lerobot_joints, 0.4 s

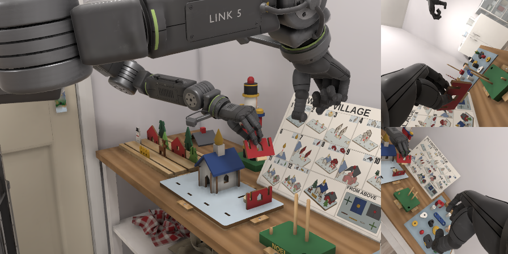R joints 63 82 -57 98 100 -63 -22, 500 -401 1117, 0 0 -100, 83 56 0, 24, tips 13 14 91, 14 65 91, 5 36 62, -9 34 55, -18 33 50. L joints 44 33 -69 96 42 -17 -8, 553 -18 962, 50 -33 -80, -28 81 -51, 1, tips 12 -32 104, 20 -46 105, 5 -46 104, -9 -36 47, -18 -35 43. Torso joints 816. Base. Camera 203 -954 1280, 19 94 -27, 98 -21 -4
{"right_j1.pos": 63.3, "right_j2.pos": 81.7, "right_j3.pos": -56.6, "right_j4.pos": 98.0, "right_j5.pos": 99.9, "right_j6.pos": -62.6, "right_j7.pos": -21.5, "right_grip.pos": 30, "right_thumb_x.pos": 13.2, "right_thumb_y.pos": 13.5, "right_thumb_z.pos": 91.0, "right_index_x.pos": 13.5, "right_index_y.pos": 64.8, "right_index_z.pos": 91.1, "right_middle_x.pos": 5.4, "right_middle_y.pos": 36.3, "right_middle_z.pos": 61.9, "right_ring_x.pos": -8.6, "right_ring_y.pos": 33.5, "right_ring_z.pos": 55.4, "right_little_x.pos": -18.1, "right_little_y.pos": 32.7, "right_little_z.pos": 49.7, "left_j1.pos": 44.4, "left_j2.pos": 33.3, "left_j3.pos": -68.6, "left_j4.pos": 96.3, "left_j5.pos": 41.9, "left_j6.pos": -17.0, "left_j7.pos": -8.2, "left_grip.pos": 2, "left_thumb_x.pos": 11.8, "left_thumb_y.pos": -32.3, "left_thumb_z.pos": 103.8, "left_index_x.pos": 19.5, "left_index_y.pos": -46.2, "left_index_z.pos": 104.9, "left_middle_x.pos": 5.1, "left_middle_y.pos": -46.3, "left_middle_z.pos": 104.4, "left_ring_x.pos": -8.6, "left_ring_y.pos": -35.8, "left_ring_z.pos": 47.2, "left_little_x.pos": -18.3, "left_little_y.pos": -34.7, "left_little_z.pos": 42.7, "t1.pos": 816.1, "forward.pos": 0.0, "left.pos": 0.0, "turn_left.pos": 0.0}

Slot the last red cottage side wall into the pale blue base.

{"right_j1.pos": 63.3, "right_j2.pos": 81.7, "right_j3.pos": -56.6, "right_j4.pos": 98.0, "right_j5.pos": 99.9, "right_j6.pos": -62.7, "right_j7.pos": -21.5, "right_grip.pos": 31, "right_thumb_x.pos": 13.1, "right_thumb_y.pos": 13.5, "right_thumb_z.pos": 91.0, "right_index_x.pos": 13.6, "right_index_y.pos": 64.9, "right_index_z.pos": 91.1, "right_middle_x.pos": 5.4, "right_middle_y.pos": 36.5, "right_middle_z.pos": 61.7, "right_ring_x.pos": -8.7, "right_ring_y.pos": 33.5, "right_ring_z.pos": 55.4, "right_little_x.pos": -18.0, "right_little_y.pos": 32.7, "right_little_z.pos": 49.4, "left_j1.pos": 44.4, "left_j2.pos": 34.8, "left_j3.pos": -70.1, "left_j4.pos": 96.6, "left_j5.pos": 38.6, "left_j6.pos": -24.2, "left_j7.pos": -9.3, "left_grip.pos": 0, "left_thumb_x.pos": 12.2, "left_thumb_y.pos": -45.3, "left_thumb_z.pos": 98.9, "left_index_x.pos": 18.2, "left_index_y.pos": -39.9, "left_index_z.pos": 102.2, "left_middle_x.pos": 4.6, "left_middle_y.pos": -39.4, "left_middle_z.pos": 100.7, "left_ring_x.pos": -8.9, "left_ring_y.pos": -35.2, "left_ring_z.pos": 47.0, "left_little_x.pos": -17.9, "left_little_y.pos": -34.7, "left_little_z.pos": 42.6, "t1.pos": 816.1, "forward.pos": 0.0, "left.pos": 0.0, "turn_left.pos": 0.0}
